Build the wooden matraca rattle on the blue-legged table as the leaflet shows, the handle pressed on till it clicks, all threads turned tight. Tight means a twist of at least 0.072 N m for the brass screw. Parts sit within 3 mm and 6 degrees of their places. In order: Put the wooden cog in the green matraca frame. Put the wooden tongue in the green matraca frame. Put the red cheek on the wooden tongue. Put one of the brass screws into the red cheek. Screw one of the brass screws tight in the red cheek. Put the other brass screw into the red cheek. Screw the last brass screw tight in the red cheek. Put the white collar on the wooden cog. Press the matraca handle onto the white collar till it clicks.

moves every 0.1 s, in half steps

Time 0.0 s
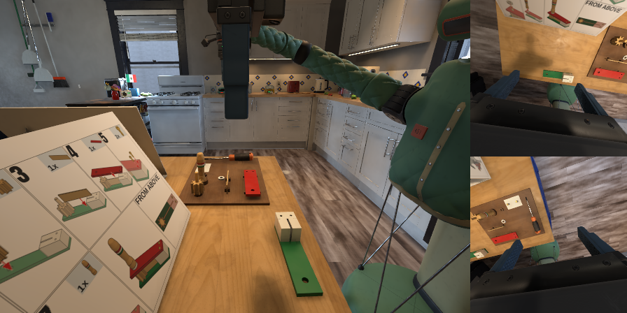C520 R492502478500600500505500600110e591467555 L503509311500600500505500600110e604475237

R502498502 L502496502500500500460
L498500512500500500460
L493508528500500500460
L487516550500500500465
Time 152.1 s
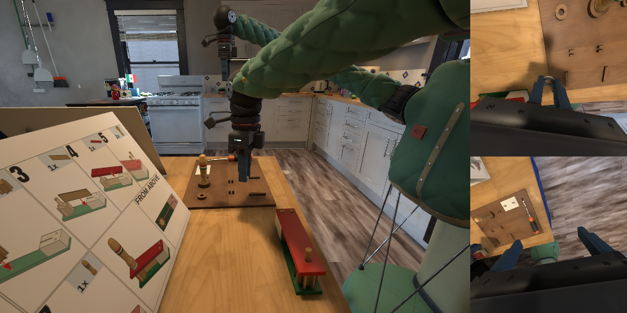C520 R492502478500600500505500600110e591468555 L508560368499600500531500595020e573470267

L546476387e568518409
L548476385e572524411
L546478389e574528417
L548480387e580534416
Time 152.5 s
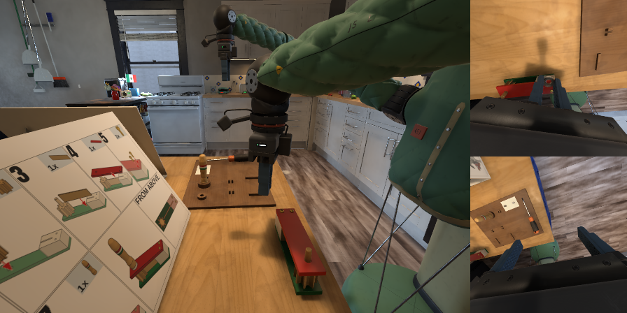C520 R492502478500600500505500600110e591468555 L518556344499600501531499595020e591474247

L548480389e580544420
L546484391e576570418
L544492395
L536506411
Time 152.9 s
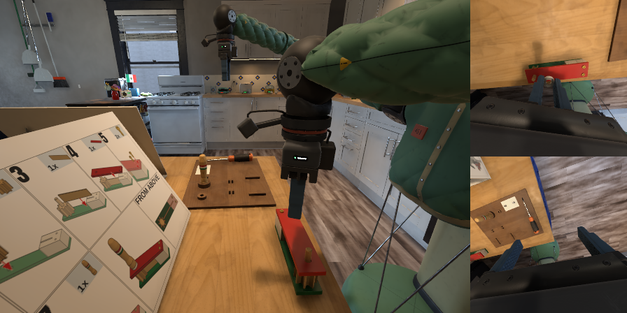C520 R492502478500600500505500600110e591468555 L527554324500600501531499595020e610488229

L529514433e543566459
L519518460e522552476
L510522478
L504516492
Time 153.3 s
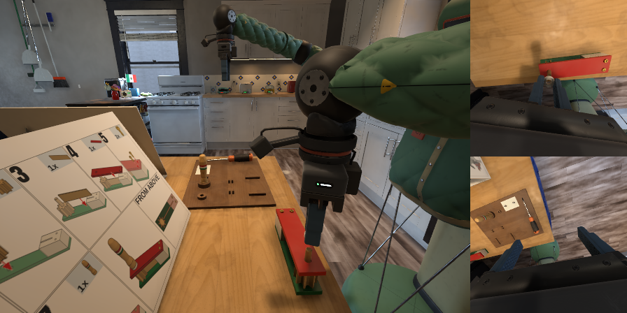C520 R492502478500600500505500600110e591468555 L531559314500600500531500595020e618498222

L504510498
L502502502
L502500502
hold
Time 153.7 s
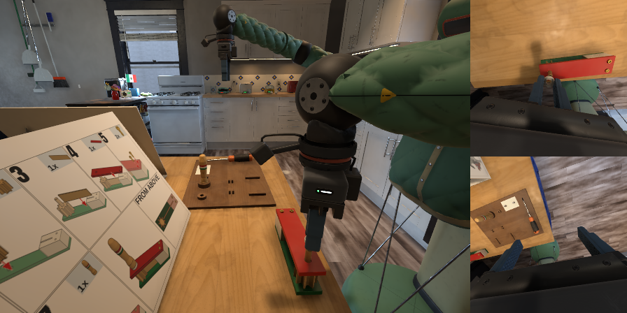C520 R492502478500600500505500600110e590468555 L532560313500600500531500595020e619499222

hold
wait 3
L502496506
hold
hold
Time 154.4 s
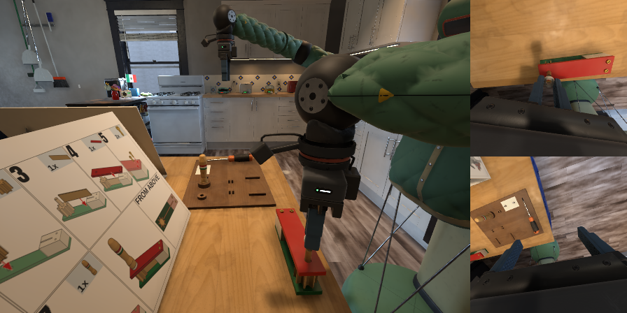C520 R492502478500600500505500600110e591468555 L531560314500600500531500595020e618499222

L502496502
hold
hold
hold
L502496502
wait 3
L502500502
L500504502
L500506502
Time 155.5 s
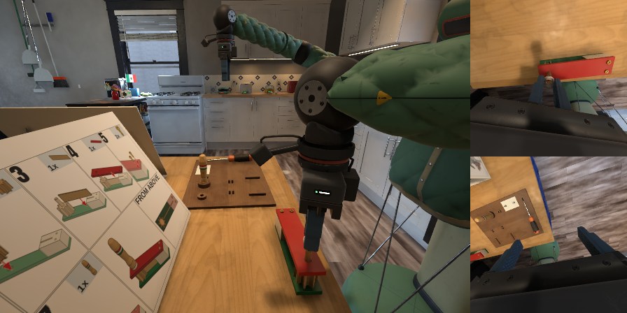C520 R492502478500600500505500600110e591468555 L531561314500600500531500595020e618499222

L500506504
L500506504
L502506502
L502506502
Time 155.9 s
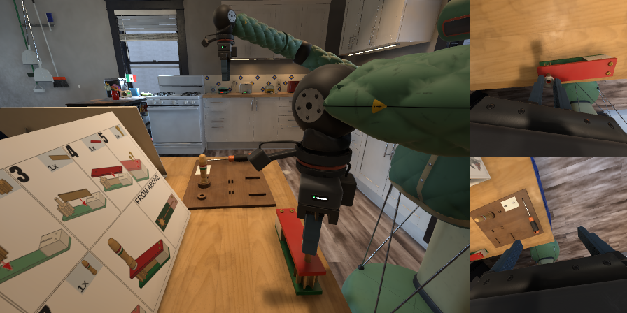C520 R492502478500600500505500600110e591468555 L531563314500600500531500595020e617499222

L502506502
L502506502
L502506500
L502508500
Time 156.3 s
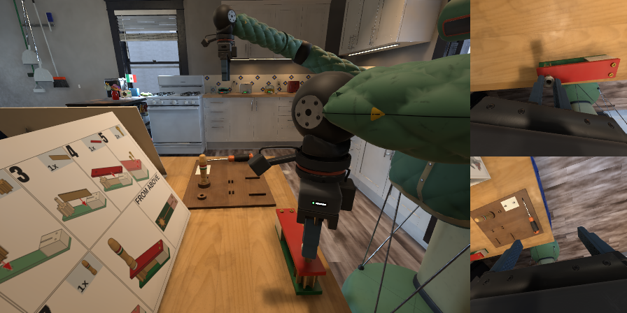C520 R492502478500600500505500600110e591468555 L531565314500600500531500595020e617500222

L502510502
L500508502
L502508502
L502508502
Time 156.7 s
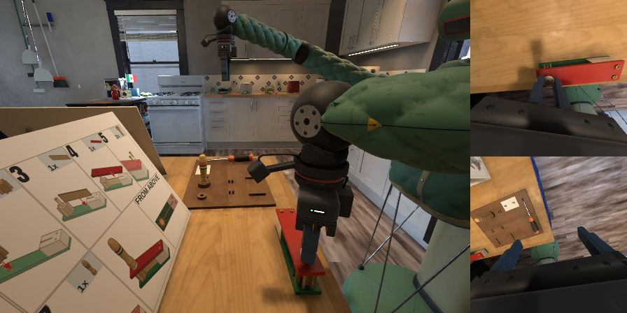C520 R492502478500600500505500600110e590468555 L531568314500600500531500595020e617501222

L502508502
L502506502
L502506502
L502506500
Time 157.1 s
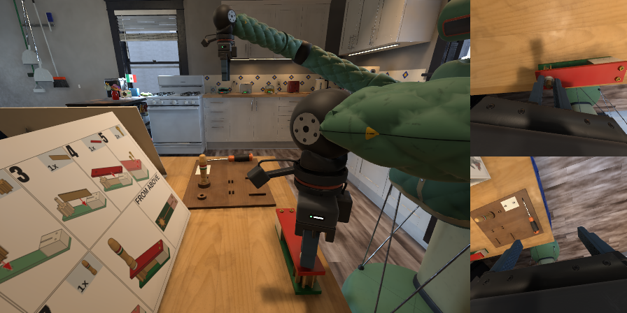C520 R492502478500600500505500600110e591468555 L531570315500600500531500595020e617501222

L502504500
hold
hold
L502498502
hold
hold
hold
L502496502
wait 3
L502496502500500500516
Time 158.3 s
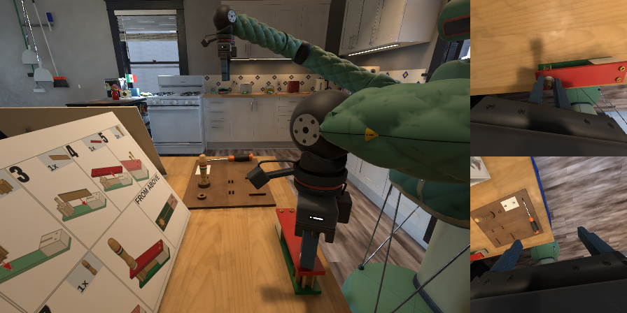C520 R492502478500600500505500600110e591468555 L531570315500600500531500595020e617502222

hold
hold
hold
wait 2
L502482502
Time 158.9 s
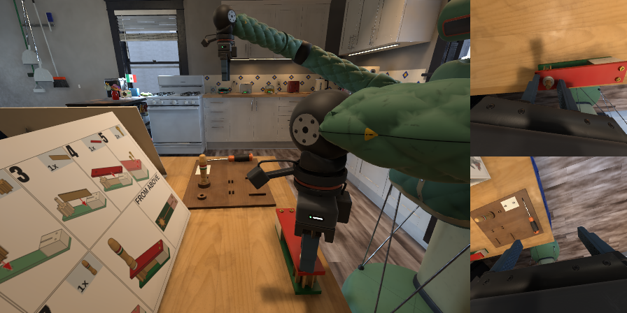C520 R492502478500600500505500600110e591468555 L531570315500600500531500595036e616502222

L500464504500500502510
L494448514
L487442528500498500500
L471444553e439450543
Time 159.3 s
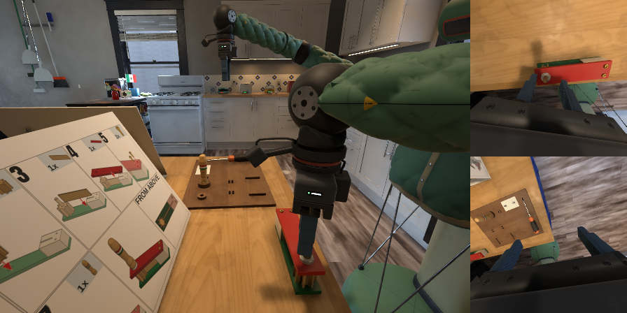C520 R492502478500600500505500600110e591468555 L529561317499600500531500595046e614498224

L455452575500498500500e417440562
L446460593498496500500e403440574
L442464601500496500500e400444584
L438468607500496500500
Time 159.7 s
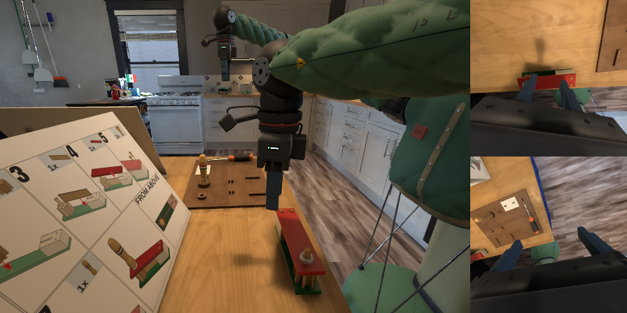C520 R492502478500600500505500600110e590468555 L519553332500600500529500596046e597486237

L436472607
L438476607500498502500e404468600
L436476609502496502500e410470604
L436476609e414474608
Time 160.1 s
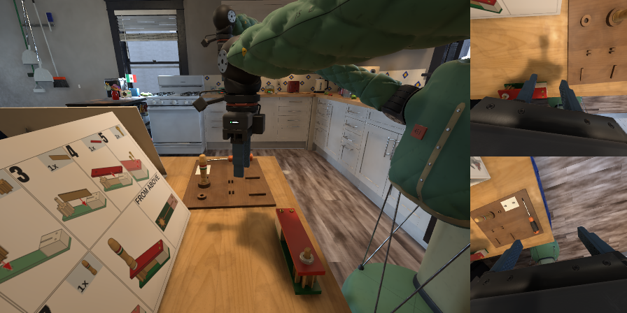C520 R492502478500600500505500600110e591468555 L503548357500600500526500597046e579477256

L438478605500496502500e420482608
L438478607e422488614
L438482603500496502500e428496611
L438486601e432500613
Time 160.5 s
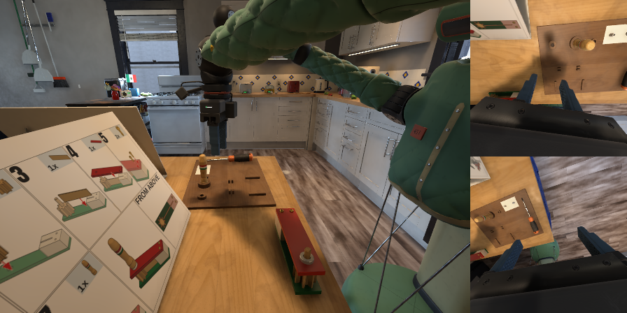C520 R492502478500600500505500600110e591468555 L491544377500600499524501597046e564473278

L442494595502496500500e438506609
L452508581
L463518563500498502500
L477524536500498502500
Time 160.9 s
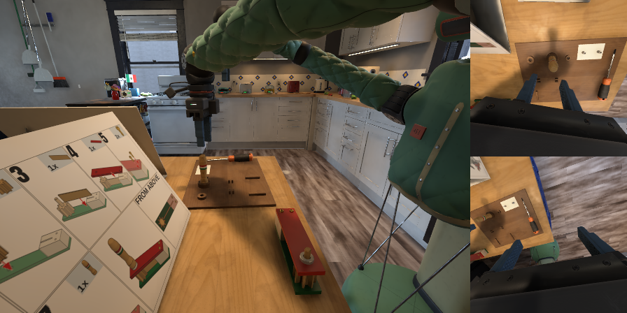C520 R492502478500600500505500600110e591467555 L478545397501600500522500598046e554474296

L488524514
L498518500
L502512498
L502504498
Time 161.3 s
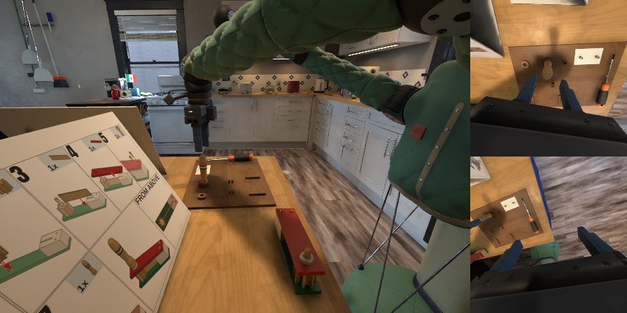C520 R492502478500600500505500600110e591467555 L476550399500600500521500598046e552476298

L502502498
hold
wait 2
L502496498
hold
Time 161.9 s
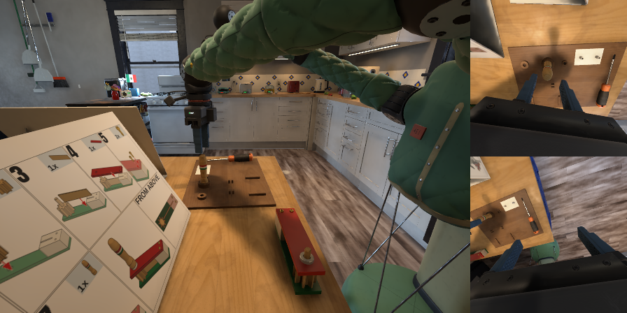C520 R492502478500600500505500600110e591467555 L476550399500600500521500598046e552477298

L502496494
hold
hold
hold
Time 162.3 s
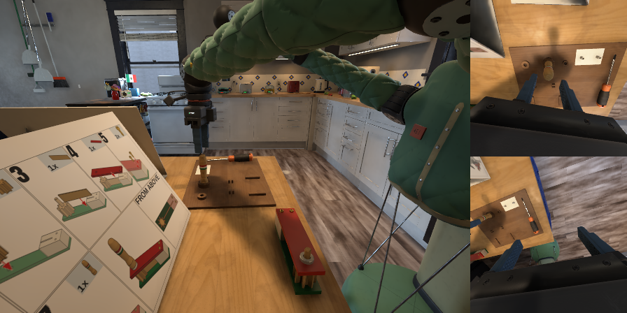C520 R492502478500600500505500600110e591467555 L476550399500600500521500598046e552477297

L502514496e492512510
L502532492e488522508
L500550492e484532508
L500558496e482536510
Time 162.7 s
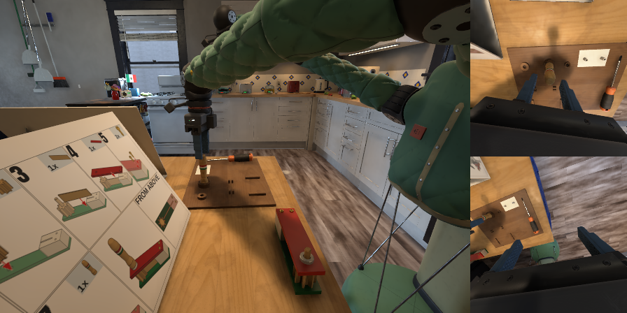C520 R492502478500600500505500600110e591467555 L476556398500600500521500598046e551479297

L502560498
L502550498
L502530498
L504520498
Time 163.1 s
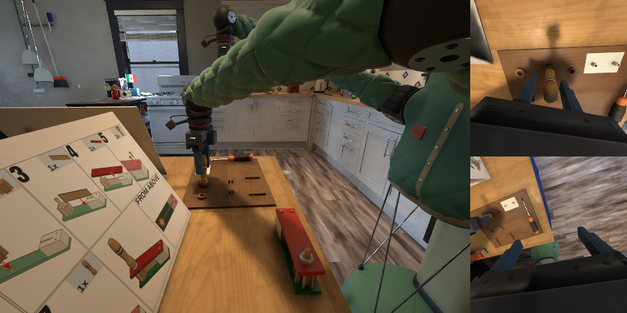C520 R492502478500600500505500600110e591467555 L476567398500600500521500598046e549484297

hold
hold
hold
L500498498500500500460
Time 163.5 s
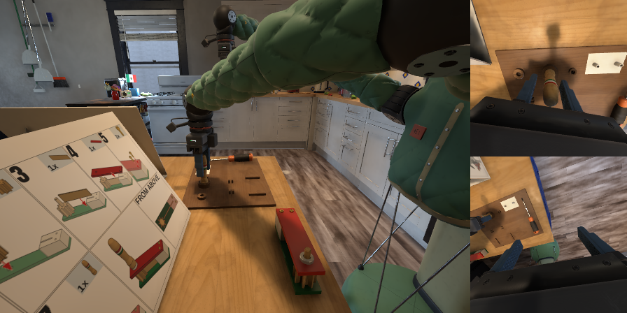C520 R492502478500600500505500600110e591467555 L476569398500600500521500598046e549484297

L500498498500500500460
L502498498500500500460
L502496498500500500460
L502496498500500500476
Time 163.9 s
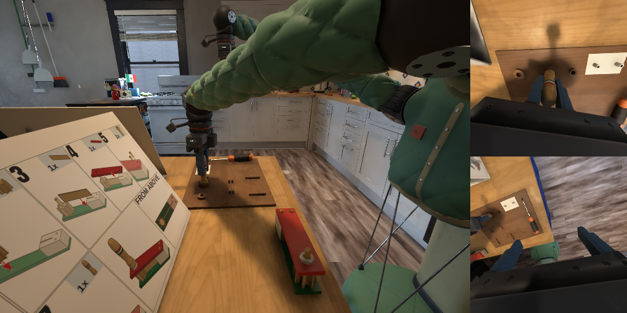C520 R492502478500600500505500600110e591467555 L476569398500600500521500598023e549484297

hold
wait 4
L502478498
L504458496e500490508
L508442490e506484500
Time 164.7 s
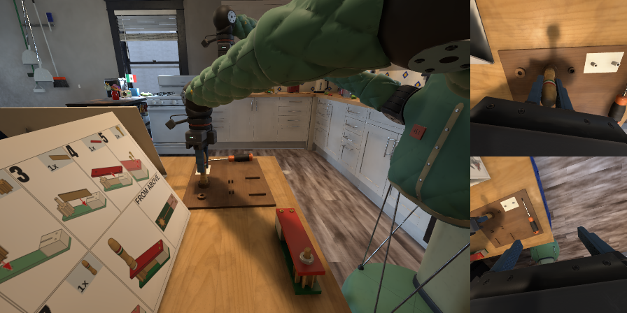C520 R492502478500600500505500600110e591467555 L476565398500600500521500598023e550482297

L516438480e512482490
L529440455e521484466
L543446431e533484441
L554452411e544488419
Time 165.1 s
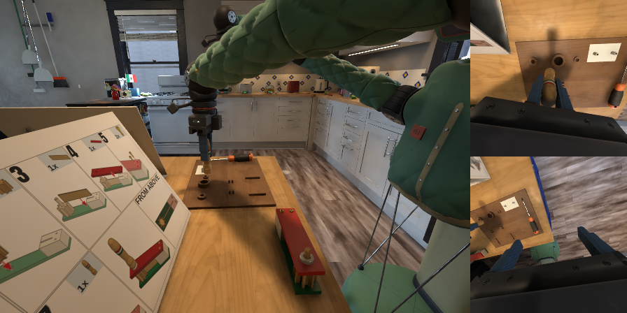C520 R492502478500600500505500600110e591467555 L480555391500600500521501598023e556476288

L562460401e550494411
L566466395e556500407
L568470393e562504407
L568474391e566512407
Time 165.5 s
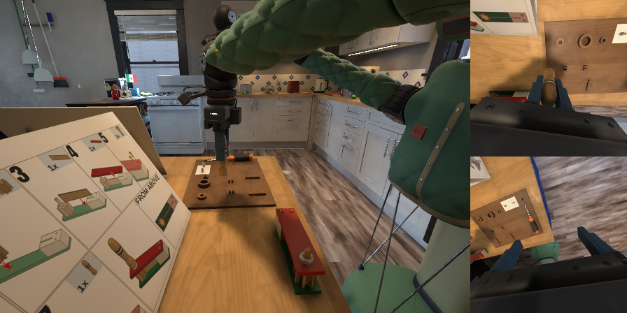C520 R492502478500600500505500600110e591468555 L495546369499600500521500598023e571474267

L568474391e570516409
L570476389e574520411
L570476391e578524412
L570476391e580530416
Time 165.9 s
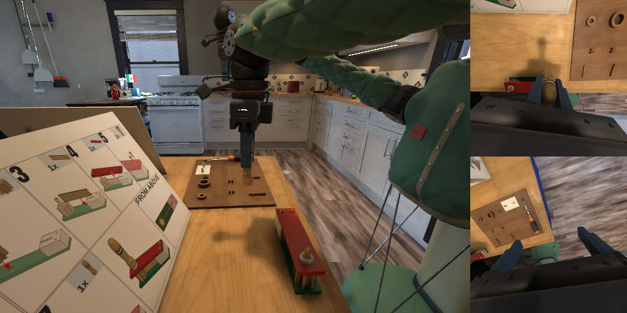C520 R492502478500600500505500600110e591468555 L510541346499600500521500598023e589478247

L568478393e582536420
L568482395e585540424
L564490399e581544432
L556500413e569546445
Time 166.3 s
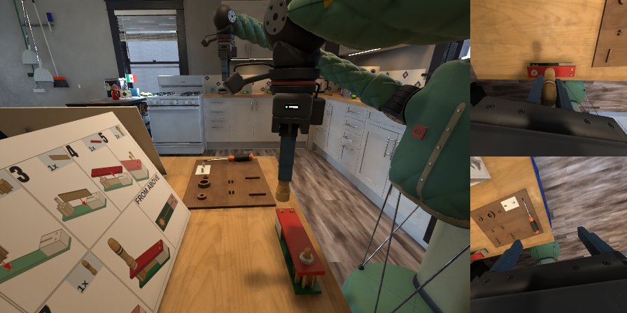C520 R492502478500600500505500600110e591468555 L524538325499600500521500598023e609486230

L547512429e553544459
L529520457e528532477
L516522478e514522486
L506516494500500500500e498510498
